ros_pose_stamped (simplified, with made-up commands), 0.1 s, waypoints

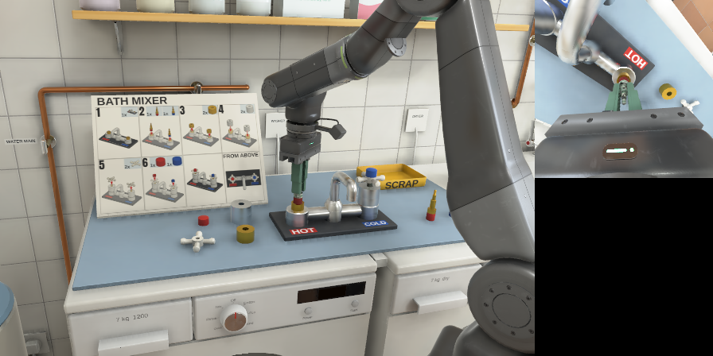R 533 -181 110, 0 0 -100, -8 100 0, 12. Base. Camera 71 589 471, 54 -76 -36, -81 -59 3
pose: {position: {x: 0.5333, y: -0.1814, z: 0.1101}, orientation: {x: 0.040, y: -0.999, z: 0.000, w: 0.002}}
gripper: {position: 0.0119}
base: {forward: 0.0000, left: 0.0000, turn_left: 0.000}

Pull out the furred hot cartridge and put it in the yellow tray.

pose: {position: {x: 0.5337, y: -0.1814, z: 0.1184}, orientation: {x: 0.040, y: -0.999, z: 0.000, w: 0.003}}
gripper: {position: 0.0000}
base: {forward: 0.0003, left: -0.0003, turn_left: 0.000}
